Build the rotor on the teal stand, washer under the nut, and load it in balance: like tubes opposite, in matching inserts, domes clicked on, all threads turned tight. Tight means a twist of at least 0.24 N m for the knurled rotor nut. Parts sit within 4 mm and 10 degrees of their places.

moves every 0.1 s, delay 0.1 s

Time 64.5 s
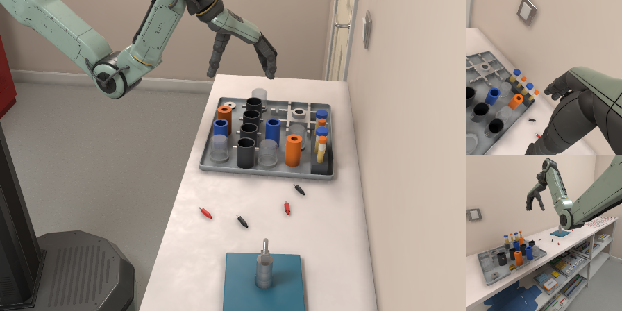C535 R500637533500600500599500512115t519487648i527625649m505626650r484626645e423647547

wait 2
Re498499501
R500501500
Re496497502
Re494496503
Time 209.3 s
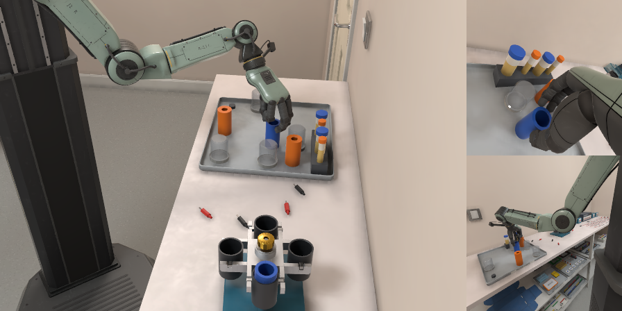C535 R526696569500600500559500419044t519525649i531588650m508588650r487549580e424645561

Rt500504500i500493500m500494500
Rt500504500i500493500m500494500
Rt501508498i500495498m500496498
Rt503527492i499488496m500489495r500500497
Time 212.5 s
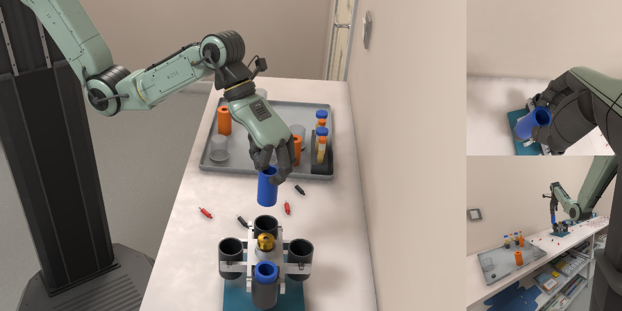C535 R513659458500600500565500424033t519531648i532583650m508583649r487552567e425642516

R498498481i495474491
R500498493
hold
hold
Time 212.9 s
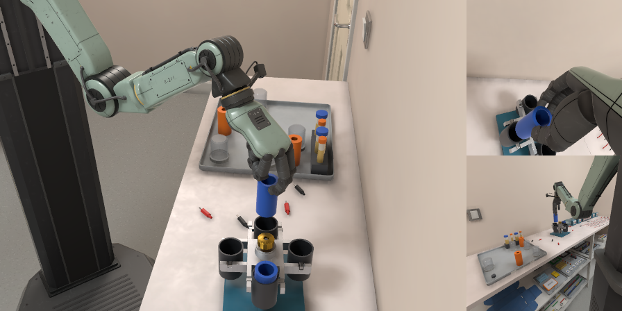C535 R513658453500600500565500424033t519531648i531583650m508583649r487552567e425641514

hold
R499508501500499499500
R500516502
R500521501
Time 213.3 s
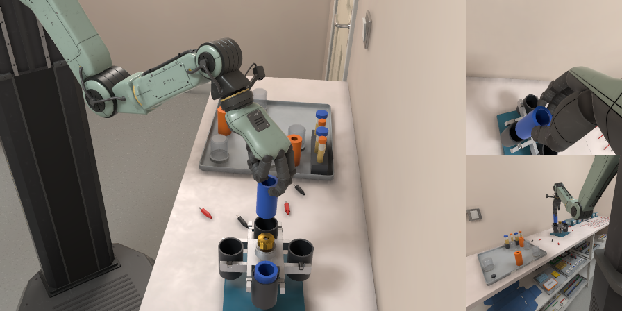C535 R513661454501600500565500424033t520531648i531583650m508583649r487552567e424642514

R500523501
R500526501
R500527500
R499532500
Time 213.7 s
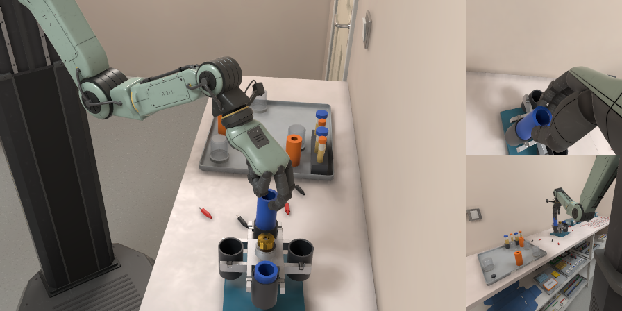C535 R513669454501600499565499424033t519531648i531583650m508583649r487552567e421644516

R499539500t505545481i497475492
R499539500
R499533500
R499529501
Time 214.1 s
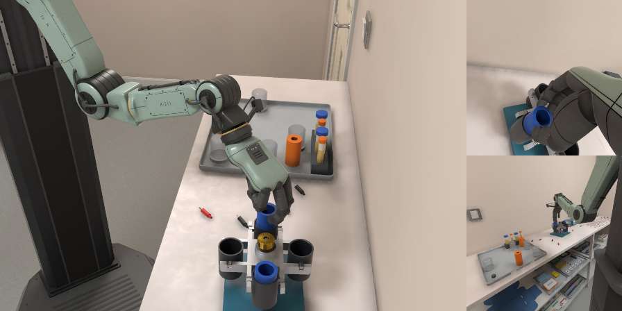C535 R513680454502600499565498424033t519531648i532582650m508583649r487552567e419645518

R498527501
R498526501
R499524501
R499517501
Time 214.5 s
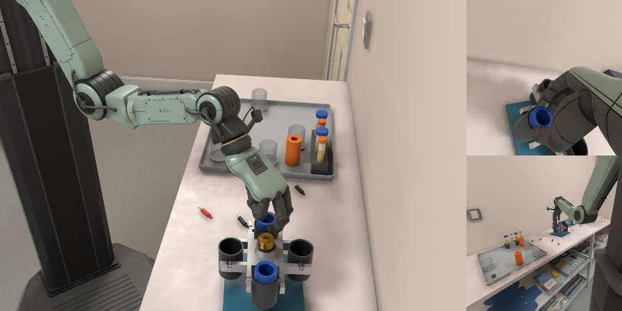C535 R513685454502600498565497424033t518530648i532582650m508582648r487552567e418646519

R498512501
R499511501
hold
R498511502501500501500
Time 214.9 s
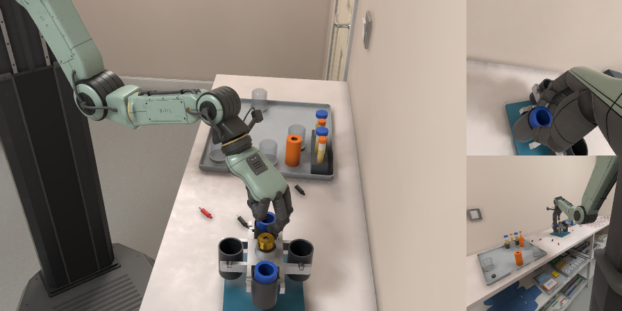C535 R513685454502600499565498424033t518531648i532582650m508583648r487552567e418646519

hold
R499510501t505535488i497482495m500483495
R499506501t501512498i499494499m500494499
R499501501t500499500i500501500m500500501
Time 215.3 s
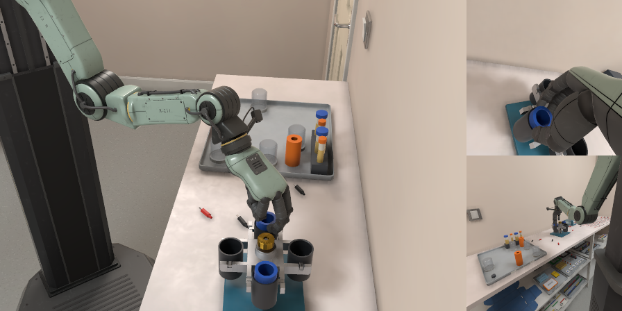C535 R513685454502600498565498424034t518530648i532582650m508583649r487552567e418646519

R499500501m500501500
hold
Rt500500499i500501500m500501500
Rt500498500i500502500m500503500
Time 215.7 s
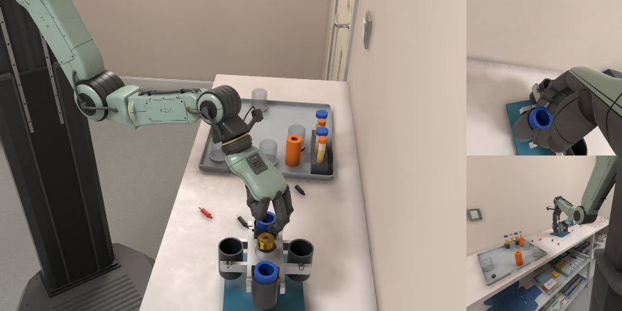C535 R513685454501600499565499424038t518528648i532585650m508585649r487552567e418646519

R500500500t500492500i499506500m500507500r500498504
R500498500t501490500i498510499m501512500r500497507
R501488502i499508500m501512501r500497508
R502479507t501497501i500503500m500504501r500499507
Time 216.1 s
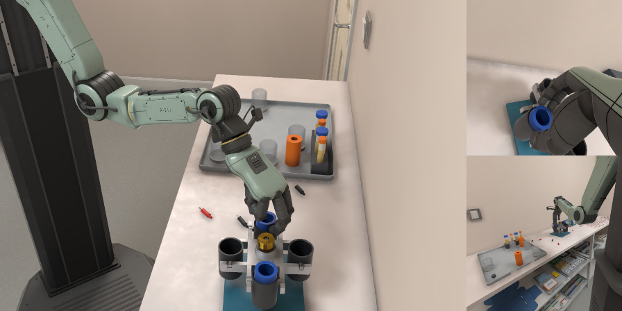C535 R513684454501600499565499424055t519520648i531593650m508595649r487549572e418646519

R505478519m500499501r500500505
R508484532i500498500m500496500r500500503
R511495543t500501500m500496500r500500502
R514504549
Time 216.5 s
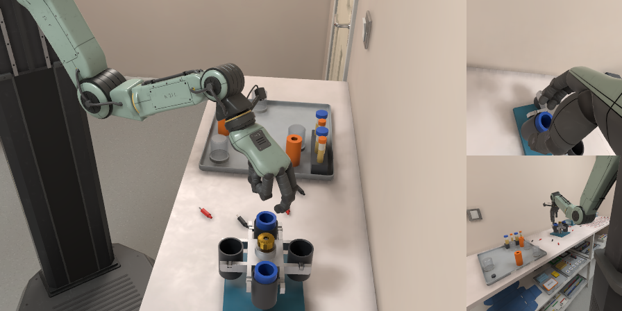C535 R516676467501600499565499424056t519519649i531593650m508594650r487549579e419647523

R514507551m500499500
R513507551
R513508552
R514508551
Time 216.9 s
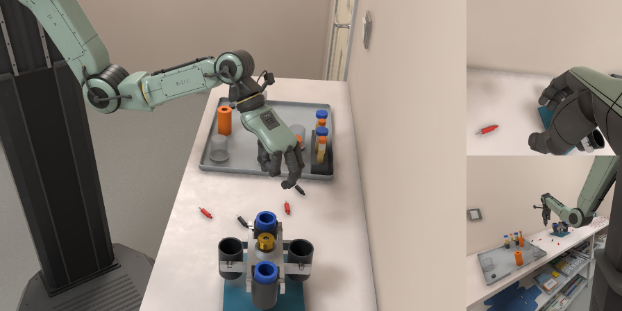C535 R523679490501600499565499424055t519519649i531593650m508593650r487549579e420648532

R514507551
R514507552
R513507551
R513507551501499501500
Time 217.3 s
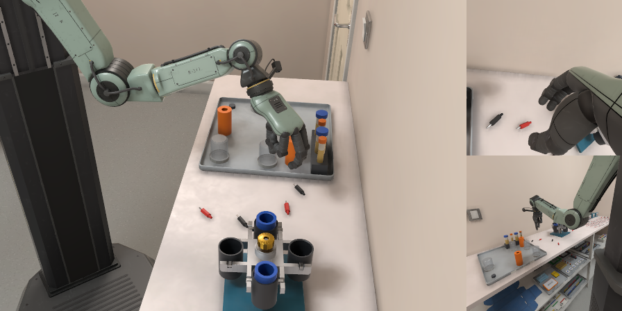C535 R528682510501600499565499424055t519519649i531593650m508593650r487549579e422648538

R513507551
R514507551
R514507550
R512507547
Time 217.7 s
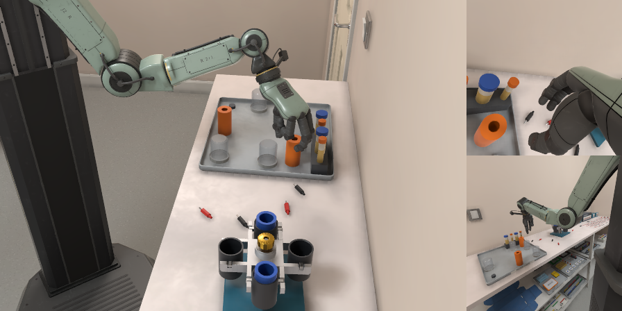C535 R535686535500600499566500425055t519519649i531593650m508593650r487549579e428645548

R509505537
R506503526
R504501513
R501501504
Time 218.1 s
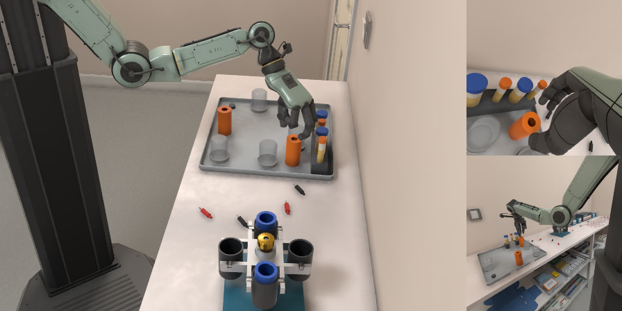C535 R538687547500600499566500425055t519519649i531593650m508593650r487549579e431642553

hold
hold
hold
hold
R501508498
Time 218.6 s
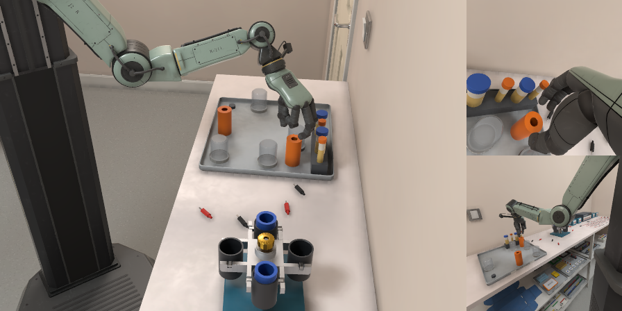C535 R539687547500600500566500425055t519519649i531593650m508593650r487549579e431642553

R502516498500501500500
R501519498
R501517500
R500511500
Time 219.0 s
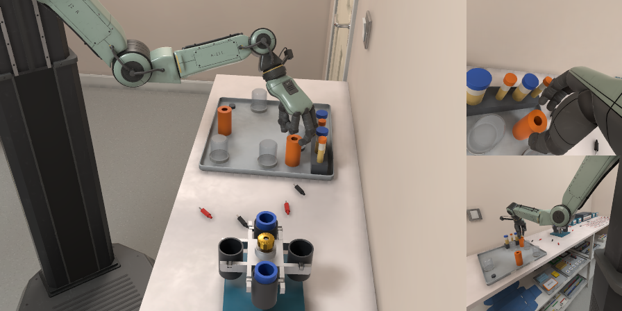C535 R539694547500600500565500424055t519519649i531593650m508593650r487549579e431642553

hold
hold
hold
Rt500501500i500498500m500498500
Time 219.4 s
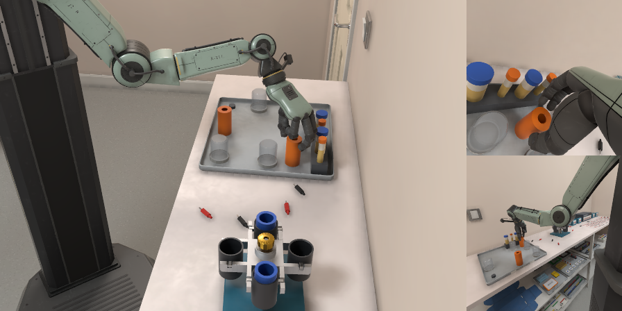C535 R539696547500600500565500424055t519519649i531593650m508593650r487549579e431642553

Rt500505500i500495500m500495500
Ri500495500m500495500
Rt500504500i500495500m500495500
Rt500504500i500495500m500495500
Rt500504500i500495500m500495500
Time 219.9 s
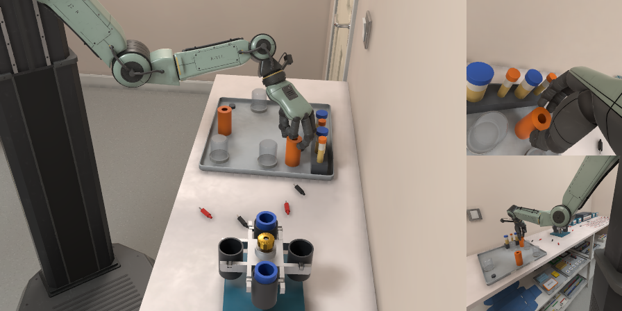C535 R539696547500600500565500424042t520525649i531586650m508586650r487549579e431642553

Rt500504500i500495500m500495500
Rt500504500i500495500m500495500
Rt500501500i500499500m500499500
Rt501518496i499492498m500493497r500500498
Rt504536488i498484495m499485493r500500496
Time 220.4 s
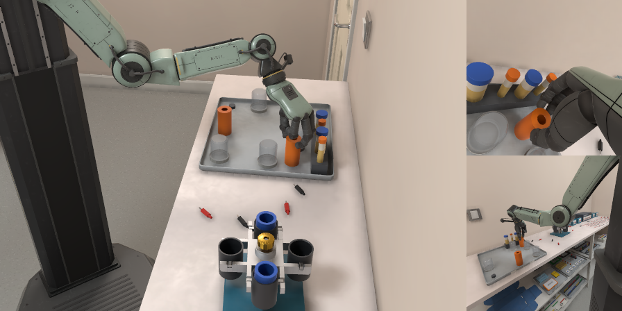C535 R539696547500600500565500424037t519526649i531582650m508582650r487549579e431642553

Rt505547481i497477492m499479490
R500498500t506544482r500500496
R499488499t505539486i497478493m500481493r500500497
R499476496t504531490i497481495m500484495r500500497
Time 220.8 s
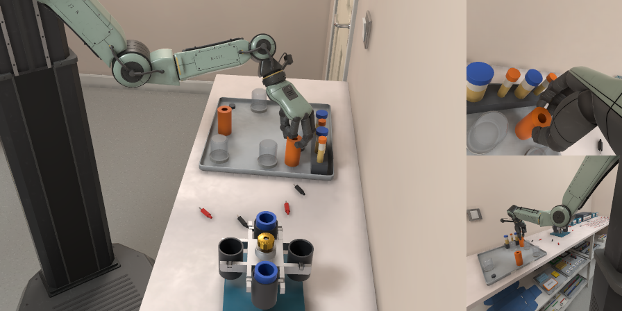C535 R539695547500600500565500424032t519531648i532582650m508581649r487549574e431642553

R499464489500501500500r500501497
R499457481500502500500t505535488i496481494m499484494r500501497
R498458471501502500500t506539486i496478493m499481493r500501497
R497465461500503501500t506543483i496476492m499479491r500501497
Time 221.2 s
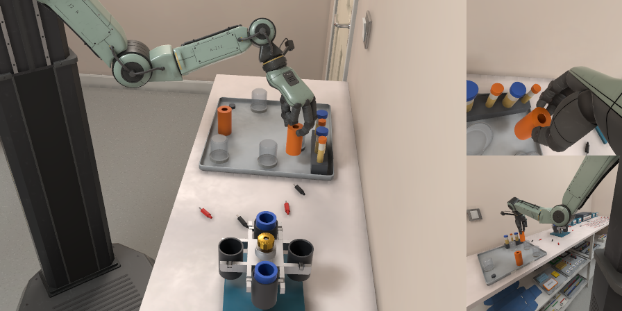C535 R539681542501600500564499423032t519530648i532582650m508581650r487550571e432642551

R497472454500504501500t507545481i497474491m500479491
R497479451500505500500r500501498
R496486449500505500500r499501499
R496490448500505500500
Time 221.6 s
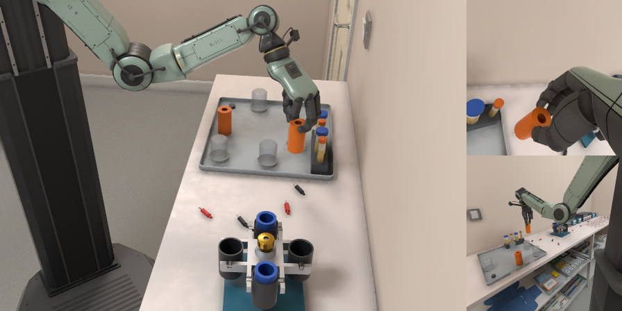C535 R537668520500600501559500419031t519530648i533582650m508580650r487551568e435640542

R496492447499505500500
R496493447499504500500
R497494447500504500500
R496494447500505500500
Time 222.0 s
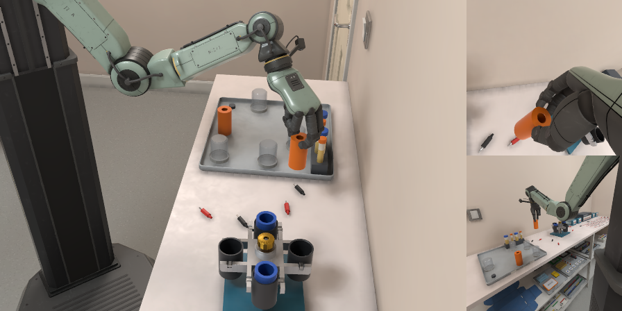C535 R535665497500600501553501415031t519531648i533582650m508580650r486551567e436638532

R496495447499505500500
R496494447499505500500
R496494447499505500500
R496494447499505499500
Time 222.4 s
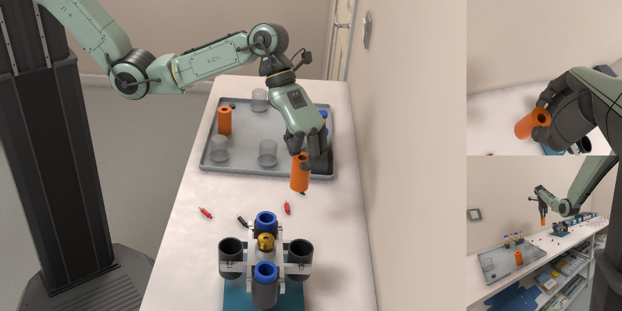C535 R533662473500600501547501412031t519531648i533582650m508580650r486551567e439634522

R496494447500505499500
R496494448500505500500
R496494449499505500500
R496495452499504500500
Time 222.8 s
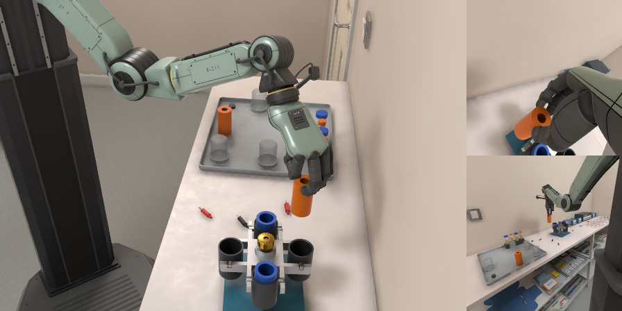C535 R531660450500600501540501408031t519531648i533582650m508580650r486551567e442628511

R497495461499503499500
R498496473499503499500
R499498487
hold
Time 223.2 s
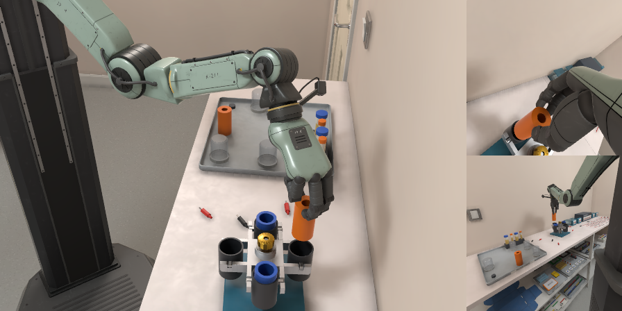C535 R530659435500600501536501407031t519531648i533582650m508580650r486551567e443623504

Rt508545481i495474490
R500499501
R500501500
R500508501499500500500
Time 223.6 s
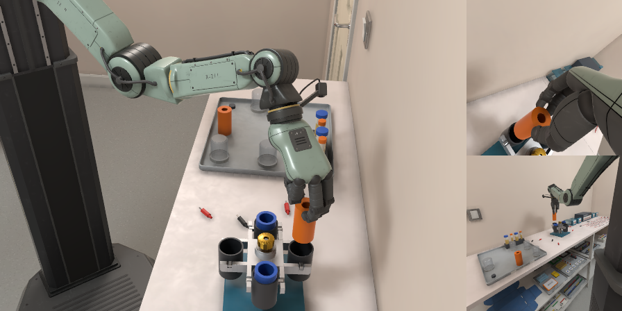C535 R530658435501600500535500406031t520530648i532582650m508580649r486551567e443623504

R499516502
R499521502499500500500
R500522501
R500526500
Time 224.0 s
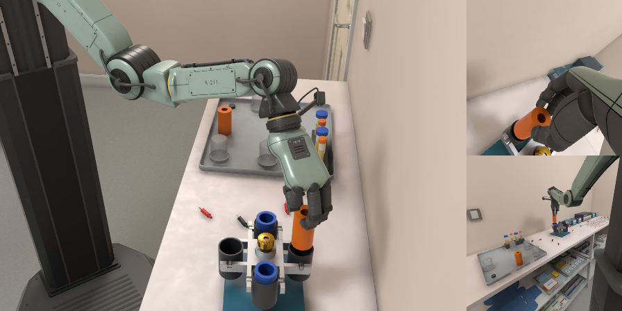C535 R530666435500600499535499406031t520530648i532582650m508580649r486551567e442625506

R500530500
R498538501
R499542501t505545481i496476492m499479491
R500540500
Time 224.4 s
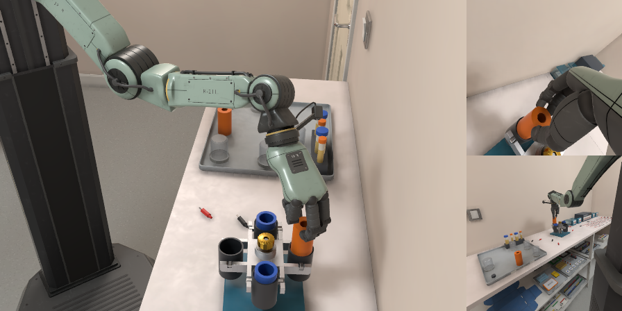C535 R530674435502600498535497407031t520530648i532582650m508580649r486551567e441626506

R499534500
R498530500
R498530500
R499529500
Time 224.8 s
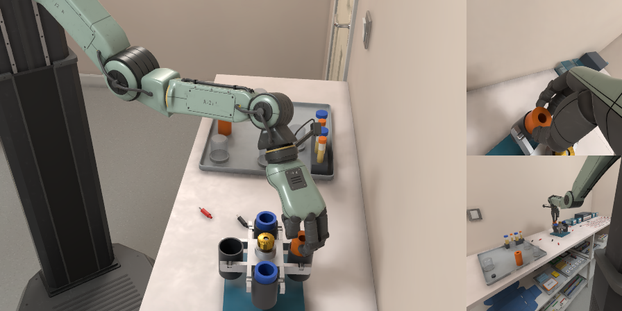C535 R530682435501600498535498407031t518531648i533581650m507580649r486551567e441626506

R499527501
R499519501
R498514501
hold
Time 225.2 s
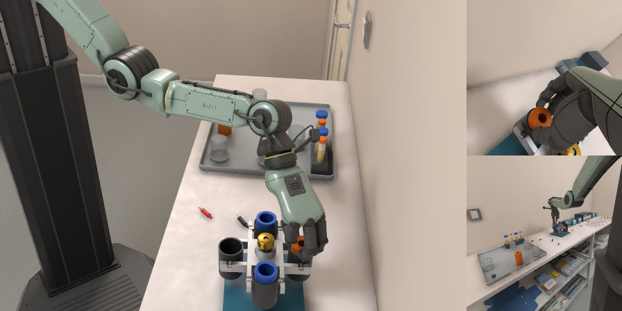C535 R530685435502600498535497406031t517531648i533581650m507580649r486551567e441626506

R499514501
hold
hold
R499507501t505535488i496482495m500484494
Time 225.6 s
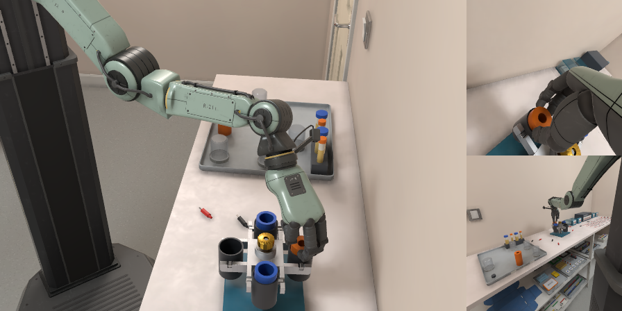C535 R530685435502600498535497406031t518531648i533581650m507580649r486551567e441627506

R499501501t502512498i499494499m500494499
R499500500t500499500i501500500m500500499
R499500501i500501500m500500499
Rm500501500
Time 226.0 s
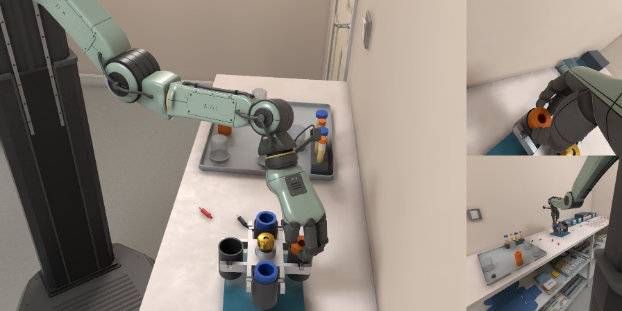C535 R530684435501600498535498406033t518529648i533582650m507580649r486551567e440627506

Rt500500499i499501500m500501500
R500499500t500498500i500502500m500502500
Rt501493500i499506500m500507500r500499503
Rt501491500i499510499m500512500r500499506
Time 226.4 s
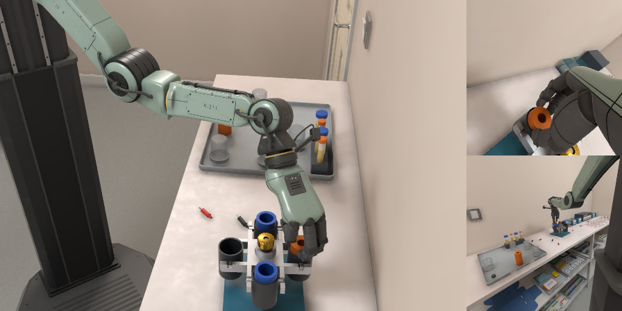C535 R530684435501600499535499406038t517527648i533585650m507583649r486551567e440627506

R499498500i498508500r501499506
R498489503500499500500t501497500i499504500m501504500r501499507
R497480509500498500500t501499501r500499506
R494479523500496500500r500499505
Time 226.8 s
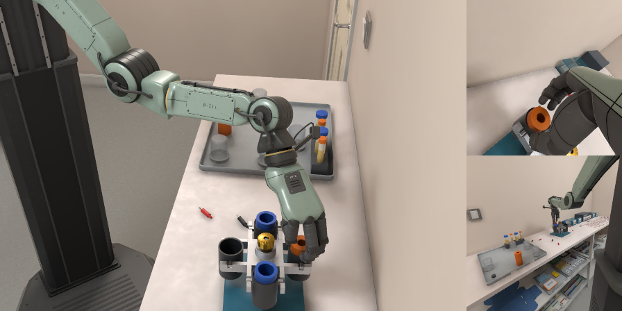C535 R529681436501600499536498407056t519519648i531594650m508594649r487549576e439629508

R490484537500493501500
R487493546500492501500
R486500550500491501500
R486504551501491501500i499499500
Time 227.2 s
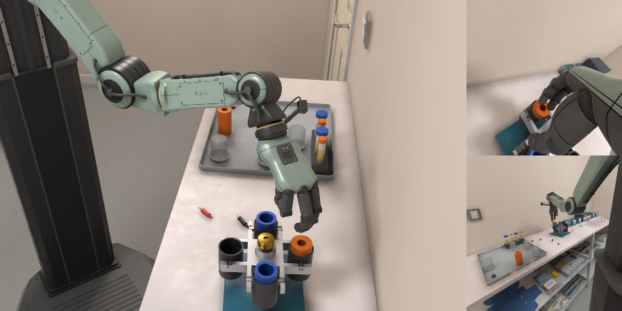C535 R526675450501600498544498410056t519519649i531594650m508593649r487549579e433636515

R486505552501491500500
R486506552501490500500
R485506552501490501500
R486506552501490501500
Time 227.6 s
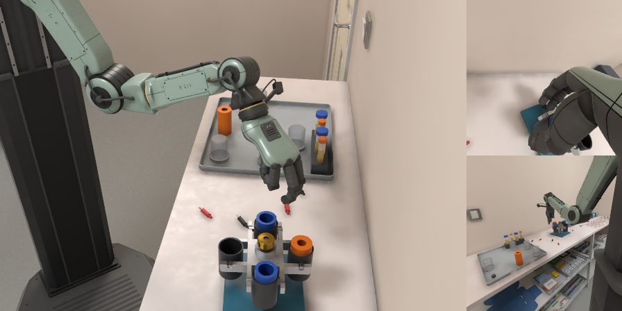C535 R520677472501600498556498417055t519519649i530593650m508593649r487549579e422646526

R486506552501491501500
R486506552501491501500
R486506552501490501500
R485506552501490501500
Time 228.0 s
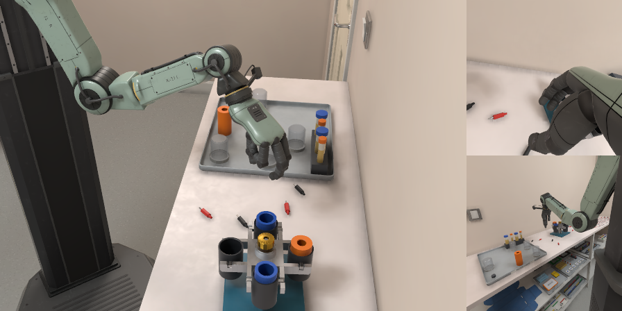C535 R513679498501600498569498427055t519519649i530593650m508593649r487549579e409653537

R486505552501490500500
R486505552501491500500
R486506552501491501500
R486506552501490501500
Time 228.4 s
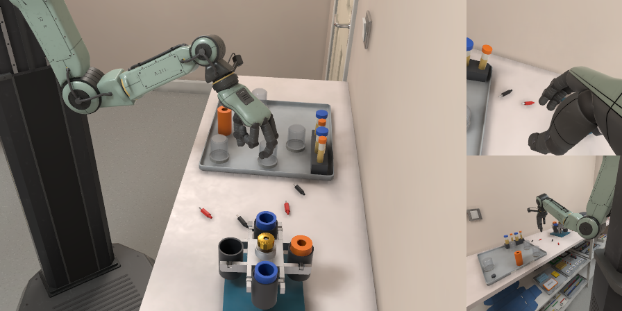C535 R507681521501600498578498438055t519519649i530593650m508593649r487549579e399656543

R486505552501490501500
R486505552501491501500
R486506552502491501500
R486505552502490500500
